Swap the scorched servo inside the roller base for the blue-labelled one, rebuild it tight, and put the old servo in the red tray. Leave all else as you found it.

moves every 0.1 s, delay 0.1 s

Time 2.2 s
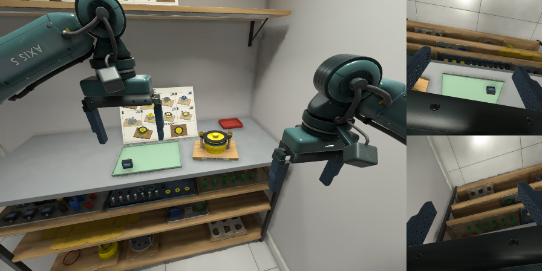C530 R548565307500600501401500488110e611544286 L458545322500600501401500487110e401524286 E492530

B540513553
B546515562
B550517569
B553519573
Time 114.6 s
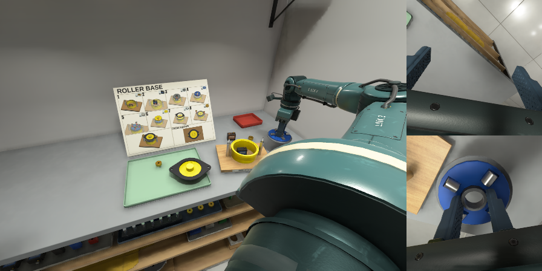C534 R582599394500600500564500577032e590534319 L403543275500600500433500426110e383522210 E452535

R475471490
R467471487
R460474485
R455482483
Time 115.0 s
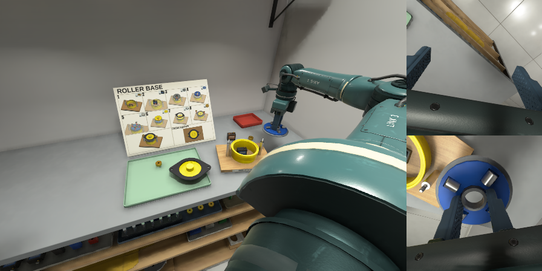C534 R569587389500600501564499577032e592531317 L403543275500600500433500426110e383522211 E452535

R452490482
R452499481
R455508482
R466517487
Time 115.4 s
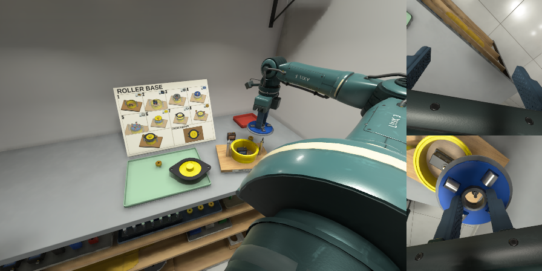C534 R549584381500600501564499577032e590532319 L403543275500600500433500426110e383522211 E452535

R477523491
R488528495
R496530499
R500525500
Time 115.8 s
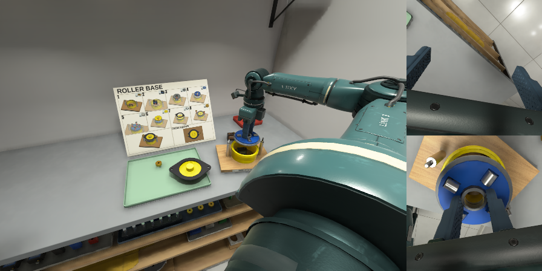C534 R541592378500600500564499577032e589533320 L403543275500600500433500426110e383522211 E452535

R501517500
R500508500
hold
hold
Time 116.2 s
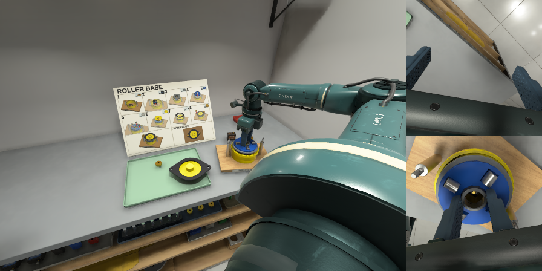C534 R541601378500600500564500577032e588533321 L403543275500600500433500426110e383522211 E452535

hold
R500500500
R501501500
R501503499
R500504499
R500504500
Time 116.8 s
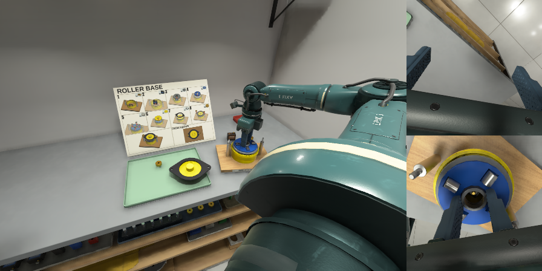C534 R541602378500600500564500577032e588533321 L403543275500600500433500426110e383522211 E452535

R500504500499500500500
hold
hold
R500501500500500501514
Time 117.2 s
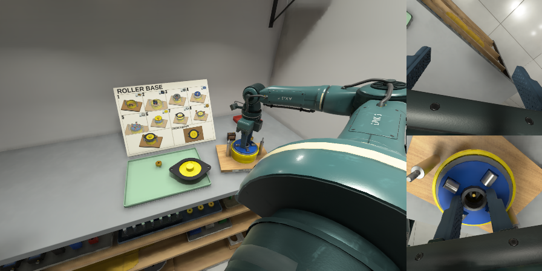C534 R541603378500600500564500577032e588534321 L403543275500600500433500426110e383522211 E452535

R500501500500500501510
hold
hold
hold
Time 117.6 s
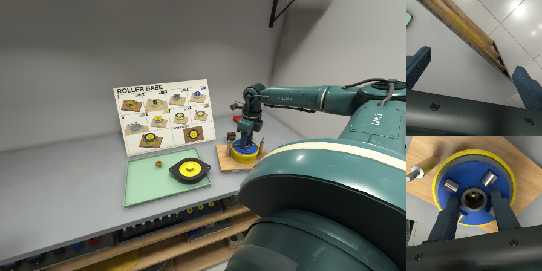C534 R541603378499600500564500577042e588533321 L403543275500600500433500426110e383522211 E452535

hold
R499489499500500500504e501504500
R496477498500499500500
R486470495500494500500
R475472490500487499500
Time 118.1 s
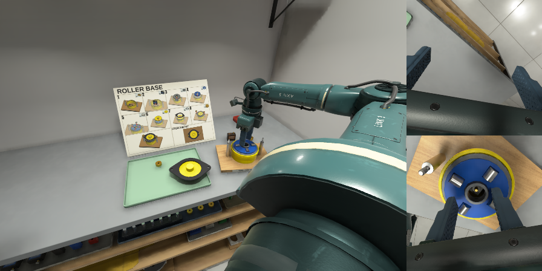C534 R538595377499600500561500579046e588535321 L403544275500600500433500426110e383522211 E452535

R464481486500476499500
R457491483499467500500
R454500482499459500500
R454505482499453500500
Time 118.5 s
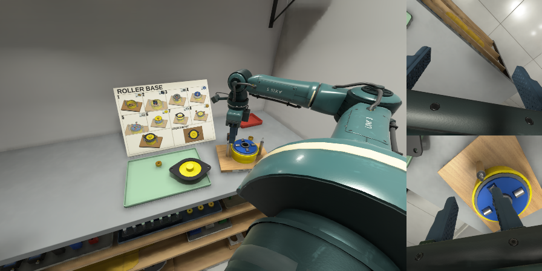C534 R521590371500600500519500598046e582539327 L403544275500600500433500426110e383522211 E452535

R454510481499451500500
R455513481500451501500
R456516482500451501500
R457517483499452500500
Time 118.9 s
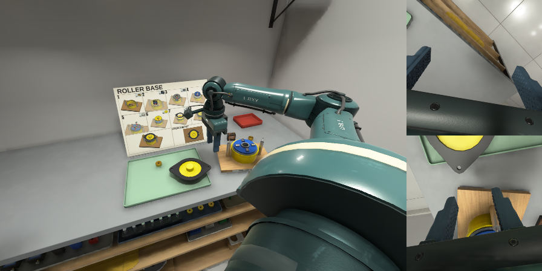C534 R501595363500600500448500586046e571546335 L403544275500600500433500426110e383522211 E452535

R459520484499459500500
R463521485500467501500e472514511
R474518489500477501500
R484514493500486500500
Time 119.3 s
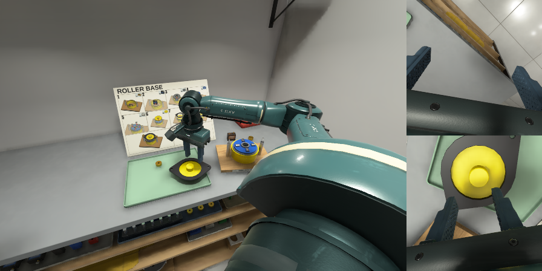C534 R486603357501600500413501550046e559553340 L403543275500600500433500426110e383522211 E452535

R493508497500494500500
R498503499
hold
hold
R500509500
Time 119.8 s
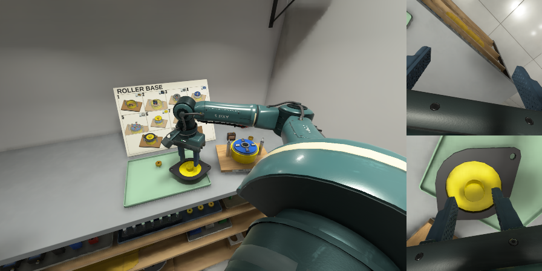C534 R484606356501600500411501545046e557554341 L403543275500600500433500426110e383522211 E452535

R500517500500500501500
R501519500
R501513500
R500507500
